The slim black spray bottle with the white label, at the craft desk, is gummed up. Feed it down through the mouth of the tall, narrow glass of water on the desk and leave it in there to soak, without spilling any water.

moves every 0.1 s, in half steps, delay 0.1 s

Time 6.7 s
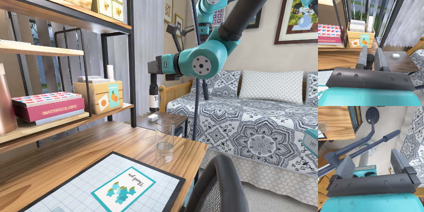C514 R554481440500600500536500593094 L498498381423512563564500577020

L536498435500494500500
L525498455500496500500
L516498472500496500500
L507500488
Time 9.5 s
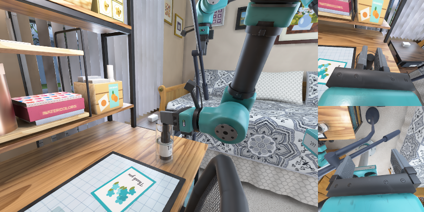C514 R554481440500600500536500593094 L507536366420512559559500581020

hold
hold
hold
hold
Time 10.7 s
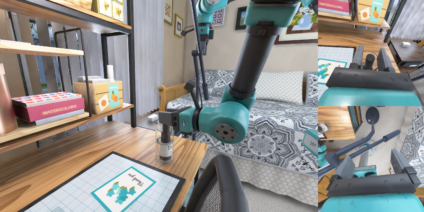C514 R554481440500600500536500593094 L507536366420512559559500581037

L516464488
L527448481500500500521
L542438471
L551436462500500500531
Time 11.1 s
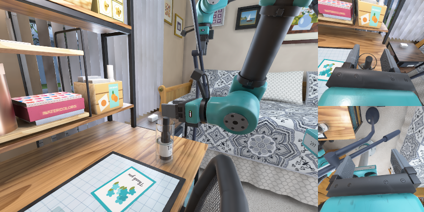C514 R554481440500600500536500593094 L512527363420512559559500581060

L556438458
L552444460500500500520
L539458471
L523474483
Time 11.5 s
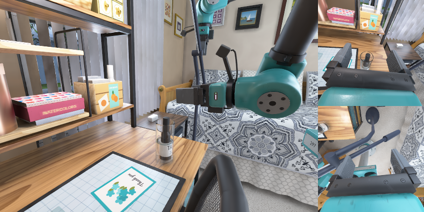C514 R554481440500600500536500593094 L523514354420512559559500581093

L511488492
hold
hold
hold
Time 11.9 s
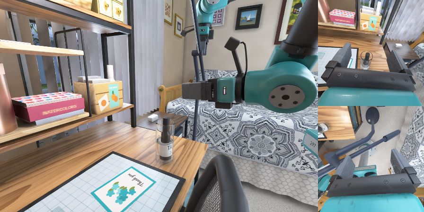C514 R554481440500600500536500593094 L526512352420512559559500581093

hold
hold
hold
hold
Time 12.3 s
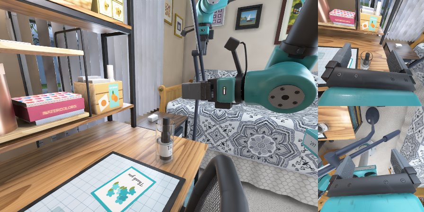C514 R554481440500600500536500593094 L526512352420512559559500581093

hold
hold
hold
hold
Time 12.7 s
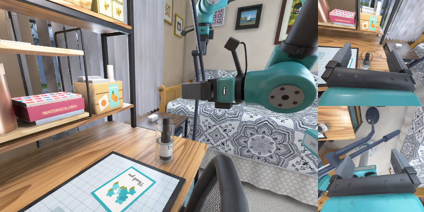C514 R554481440500600500536500593094 L526512352420512559559500581093

done
